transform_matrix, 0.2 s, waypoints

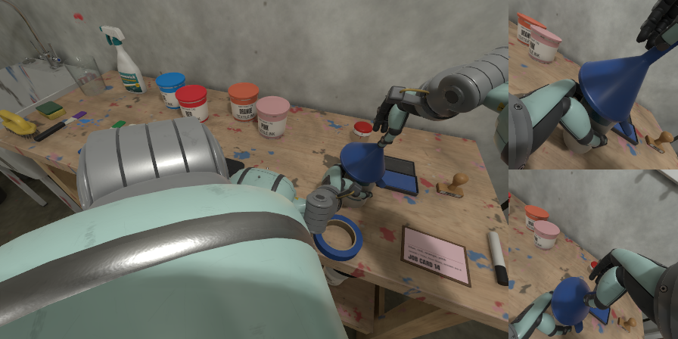R 484 329 230, 1 13 -99, 57 81 11, 32, tips 15 24 124, 21 71 126, 4 70 125, -12 71 122. L 488 328 68, 88 -16 -45, -18 -98 0, 65, tips 16 -6 124, 21 -86 125, 4 -87 125, -12 -87 121. Camera 81 73 544, 26 63 -73, 92 -40 -1
right matrix: -0.818 0.575 0.010 0.484 0.571 0.811 0.125 0.329 0.064 0.108 -0.992 0.230; gripper: 0.032; thumb: 0.015 0.024 0.124; index: 0.021 0.071 0.126; middle: 0.004 0.070 0.125; ring: -0.012 0.071 0.122
left matrix: 0.447 -0.183 0.876 0.488 -0.081 -0.983 -0.164 0.328 0.891 0.002 -0.454 0.068; gripper: 0.065; thumb: 0.016 -0.006 0.124; index: 0.021 -0.086 0.125; middle: 0.004 -0.087 0.125; ring: -0.012 -0.087 0.121

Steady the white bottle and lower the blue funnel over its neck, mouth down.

right matrix: -0.847 0.531 0.004 0.486 0.521 0.830 0.200 0.324 0.102 0.172 -0.980 0.230; thumb: 0.015 0.023 0.124
left matrix: 0.451 -0.181 0.874 0.487 -0.078 -0.983 -0.164 0.330 0.889 0.006 -0.457 0.066; gripper: 0.051; thumb: 0.015 -0.025 0.123; index: 0.020 -0.078 0.125; middle: 0.004 -0.080 0.124; ring: -0.012 -0.083 0.121
